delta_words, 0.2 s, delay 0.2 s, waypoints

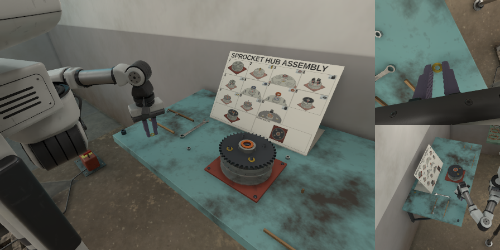R -169 422 611, 0 100 0, -90 0 -44, 17. Base. Camera 500, -5 55 83, 100 9 0

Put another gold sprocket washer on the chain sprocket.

R right 140 up 40 near 30 ccw 28 close 17 B500500500
